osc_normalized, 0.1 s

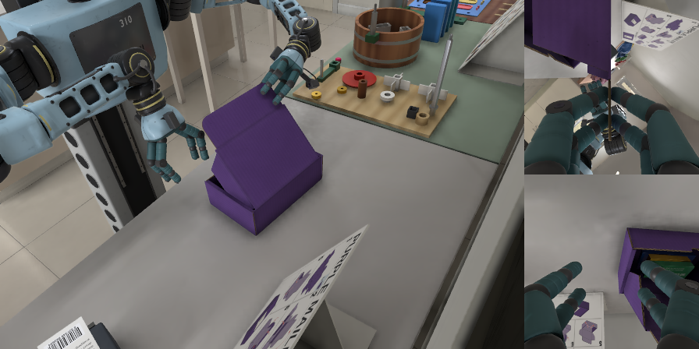R 381 -100 952, 37 0 -93, 5 100 1, 66, tips 18 -41 131, 19 41 131, -19 41 131, -19 -41 131. L 443 133 1011, 12 -96 -25, 72 -9 69, 0, tips 18 4 130, 19 -9 130, -19 -9 130, -19 5 130. Base. Camera 917 -492 1486, -47 57 -67, 81 58 -8

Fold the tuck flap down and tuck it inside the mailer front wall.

[0.018, -0.029, 0.145, 0.026, 0.056, -0.043, -0.17, 0.000, 0.000, 0.000, 0.000, 0.000, 0.000, 0.000, 0.000, 0.000, 0.000, 0.000, 0.000, 0.000, -0.003, 0.000, 0.000, 0.000, 0.000, 0.99, 0.000, 0.000, 0.000, 0.000, 0.000, 0.000, 0.000, 0.000, 0.000, 0.000, 0.000, 0.000, 0.000, 0.000, 0.000]
